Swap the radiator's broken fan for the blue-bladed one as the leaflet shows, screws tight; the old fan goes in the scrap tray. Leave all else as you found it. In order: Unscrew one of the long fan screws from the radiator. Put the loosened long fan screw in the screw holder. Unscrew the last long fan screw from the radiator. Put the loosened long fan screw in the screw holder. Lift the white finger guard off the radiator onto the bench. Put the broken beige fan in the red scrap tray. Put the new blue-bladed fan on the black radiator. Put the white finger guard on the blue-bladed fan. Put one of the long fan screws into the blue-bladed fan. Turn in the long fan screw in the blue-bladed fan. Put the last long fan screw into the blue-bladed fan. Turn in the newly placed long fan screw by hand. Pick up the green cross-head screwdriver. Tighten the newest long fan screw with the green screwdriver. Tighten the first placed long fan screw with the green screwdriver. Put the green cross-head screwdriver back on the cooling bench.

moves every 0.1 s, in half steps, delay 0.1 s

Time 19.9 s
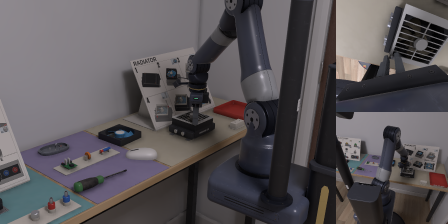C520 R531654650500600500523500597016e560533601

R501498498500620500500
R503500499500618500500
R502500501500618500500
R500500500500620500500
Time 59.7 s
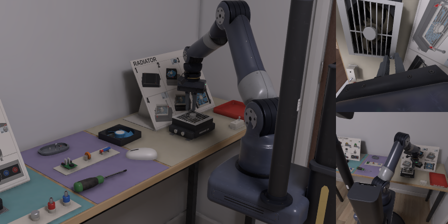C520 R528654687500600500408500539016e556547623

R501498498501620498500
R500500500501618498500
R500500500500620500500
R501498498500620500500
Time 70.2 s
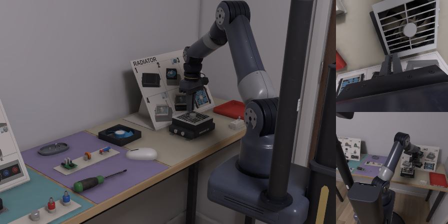C520 R528654687500600500445500416008e556547623

R501498498500382500500
R501498498499382502500
R501498498499380502500
R501498498502380501500
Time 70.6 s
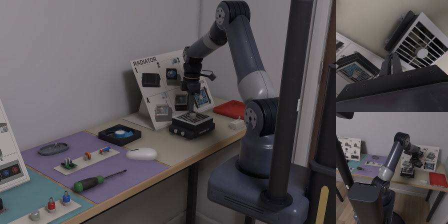C520 R528654687500600500531500405008e556547623

R500498500502382501500
R500498500500382500500
R500498500500380500500
R500498500500380500500
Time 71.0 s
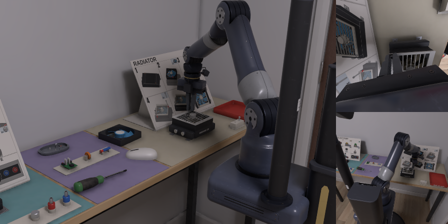C520 R528654687500600500593500463008e556547623

R500498500499380502500
R500498500499382502500
R500498500502382501500
R500498500502382501500
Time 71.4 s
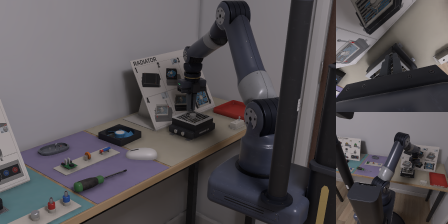C520 R528654687500600499587500550008e556547623

R500498500502382501500
R500498500500382500500
R498498499500382500500
R498498499499380502500
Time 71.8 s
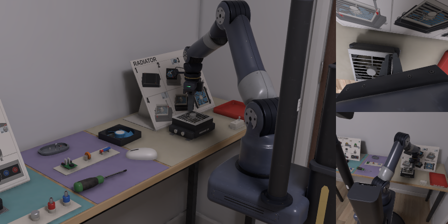C520 R528654687500600500517500599008e556547623

R498498499499380502500
R498498499501382503500
R498498499501382503500
R498500499502382501500
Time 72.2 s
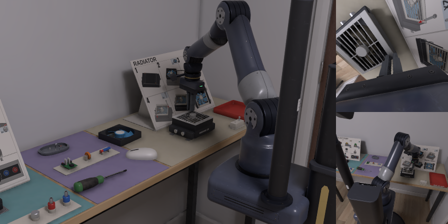C520 R528654687500600500434500575008e556547623

R498500499502380501500
R499500497500382500500
R499500497499404502510
R499500497499450502508
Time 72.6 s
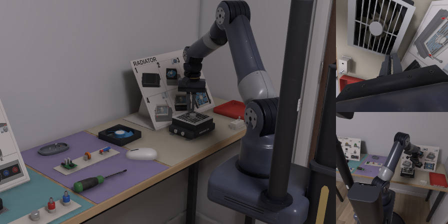C520 R528654687500600500400500498008e556547623

hold
hold
R503498499500524500500
R503498499500570500500
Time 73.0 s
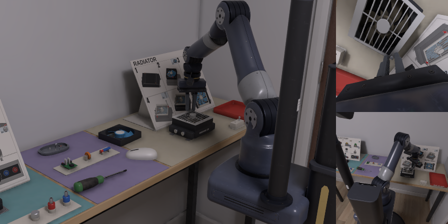C520 R528654687500600500401500486016e556547623

R501498498500604500500
R501498498500618500500
R500498500501618498500
R500500500501618498500
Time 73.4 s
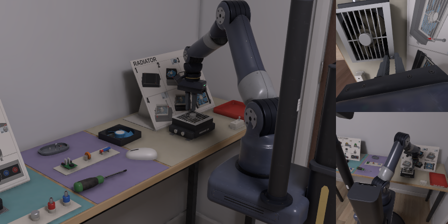C520 R528654687499600500419500559016e556547623

R501500498500618500500
R501498498500620500500
R501498498500620500500
R501498498500620500500
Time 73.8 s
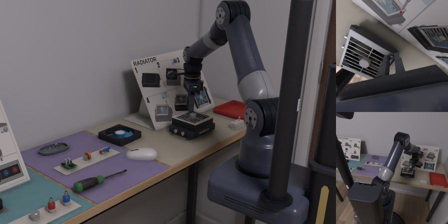C520 R528654687500600500494500600016e556547623

R501498498500620500500
R500498500500618500500
R500500500500618500500
R501500498500618500500
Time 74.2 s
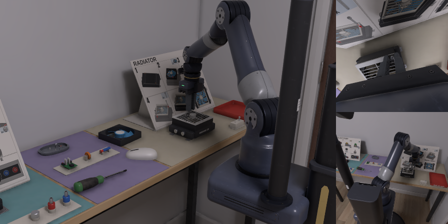C520 R528653687500600500574500567016e556547623

R501498498500620500500
R501498498500620500500
R501498498500618500500
R501500498500618500500
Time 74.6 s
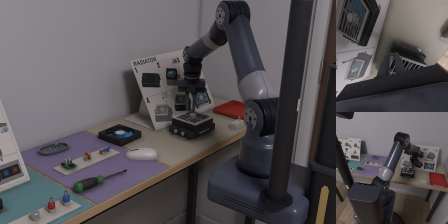C520 R528654687500600500599500484016e556547623

R503500499500618500500
R503498499500620500500
R500498500500620500500
R500498500500620500500
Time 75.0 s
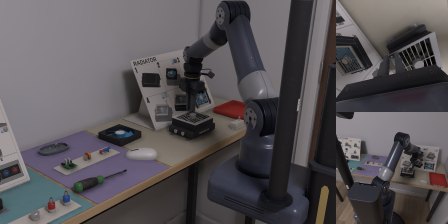C520 R528654687500600500550500413016e556547623

R501500498500620500500
R501498498500618500500
R501498498500618500500
R501498498501620498500
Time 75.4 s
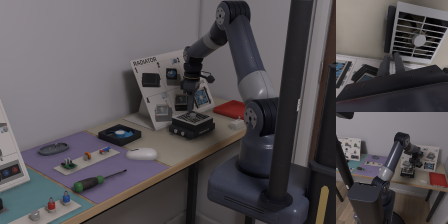C520 R528654687499600500464500407016e556547623

R501500498501596498500
R500500500500550500500
hold
R501498498500502500500
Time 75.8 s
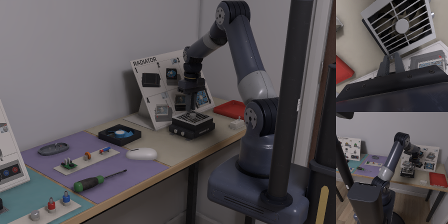C520 R528654687500600500420500440016e556547623

hold
hold
R501498498500500500484
hold
hold
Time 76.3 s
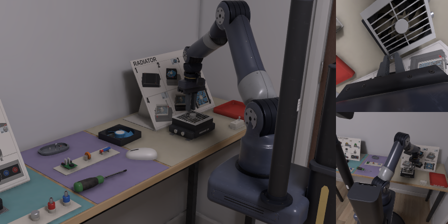C520 R528654687500600500420500440016e556547623

hold
hold
hold
R500500500500478500500
R500500500500438500500
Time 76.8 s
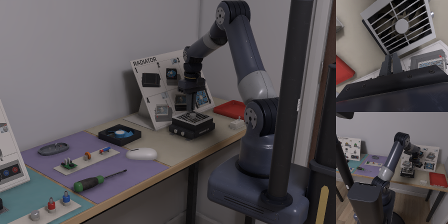C520 R528654687500600500420500440008e556547623

R500500500500406500500
R500498500501396503500
R500498500501392503500
R500498500500392500500
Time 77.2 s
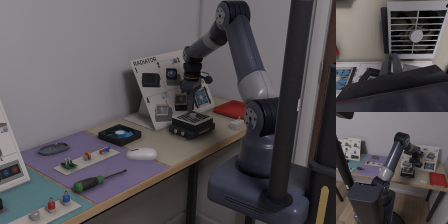C520 R528654687500600500468500405008e556547623

R500498500500394500500
R500498500502394501500
R500498500501394503500
R500498500500394500500
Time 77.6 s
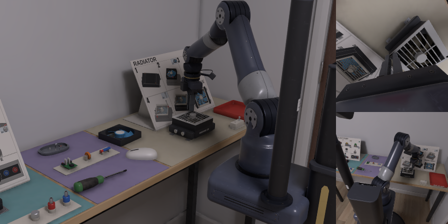C520 R528653687500600500546500411008e556547623

R500498500500394500500
R500498500500394500500
R500498500499392502500
R500498500499394502500
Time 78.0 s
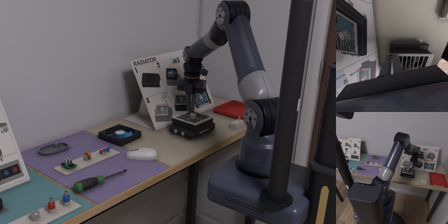C520 R528653687500600500596500471008e556547623

R500498500502394501500
R501498498502392501500
R501498498500394500500
R500500500500394500500
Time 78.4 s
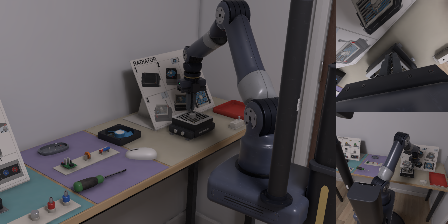C520 R528653687500600500587500548008e556547623

R500500500500414500500
R500498500500454500500
hold
hold
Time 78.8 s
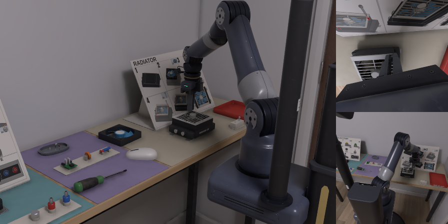C520 R528653687500600500546500589008e556547623

hold
R501494498
R501490498
hold
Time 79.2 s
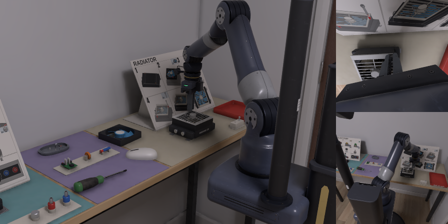C520 R528653687500600500545500589008e556547623

hold
hold
R500472500
R506446499500502500500
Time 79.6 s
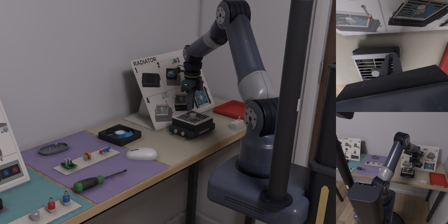C520 R528652687500600500545500589008e556547623

R535440496500508500500
R570450495500516500500
R591472491499520502500
R600488492500518500500
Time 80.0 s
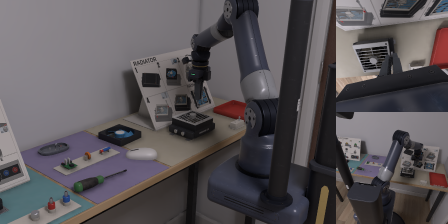C520 R538640686500600500552500585008e561541618

R602498492500516500500
R602500492500516500500
R601506493501518498500
R597518493501520498500
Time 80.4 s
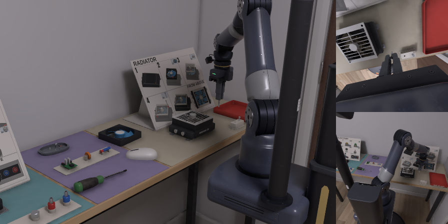C520 R560640685499600500563501578008e571537614

R576546492498520499500
R554566494498520499500
R528556497501512498500
R508530498
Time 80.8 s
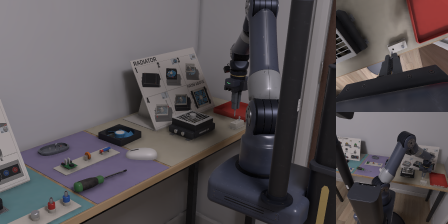C520 R575651683500600499574501568008e578539617

R500510500
hold
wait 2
R498500499
R499504502
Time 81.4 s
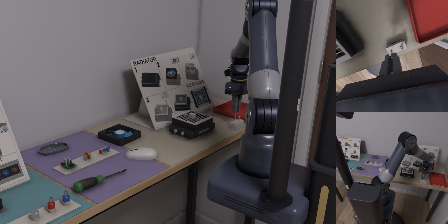C520 R575653683500600500574500568008e578540619

R498508503
R498510503
R499510502
R500510500
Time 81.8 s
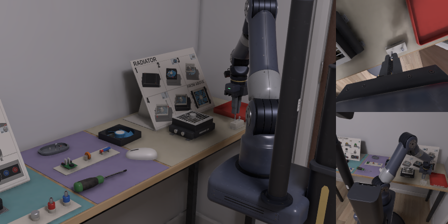C520 R575655684500600500574500568008e578541620

R500510500
R499510497
R501500498
hold
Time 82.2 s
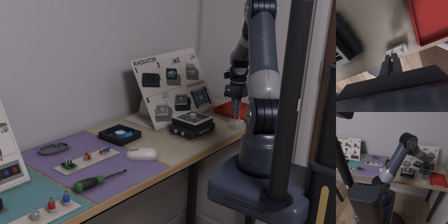C520 R575656684500600501574500568008e578542621

R500498500
hold
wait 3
R499498497
hold
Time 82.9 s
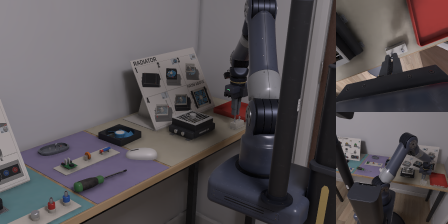C520 R575656684500600500574500568008e578542621

R501502498
R500508500
R500510500
R501500498
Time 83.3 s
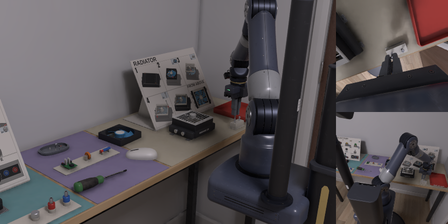C520 R575656684500600500574500568008e578542621

hold
hold
hold
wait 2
R498486499
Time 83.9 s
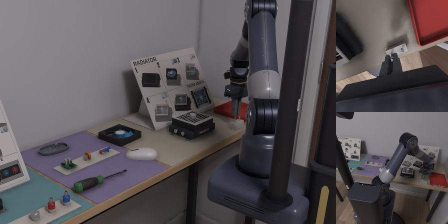C520 R575656684500600500574500568008e578542621

R498474499
R500478500
hold
hold
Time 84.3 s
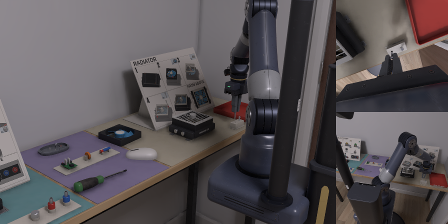C520 R575653684500600500574500568008e578540619

hold
R499502497
R499504497
R502506497
R502508497
